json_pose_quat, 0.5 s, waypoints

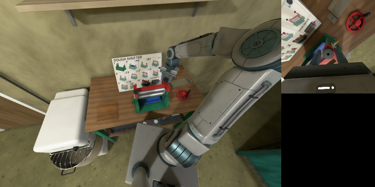R 498 72 206, 0 0 -100, -28 -96 0, 48. Base. Head 11 56. Camera -7 164 736, 54 11 -83, 20 -98 0
{"arm": {"position": [0.498, 0.072, 0.206], "rotation": [0.002, -0.990, 0.143, 0.001], "gripper": 0.048}, "base": [0.000, 0.000, 0.000], "head": [0.198, 0.983]}

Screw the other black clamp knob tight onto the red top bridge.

{"arm": {"rotation": [0.003, -0.961, 0.277, 0.002], "gripper": 0.033}}
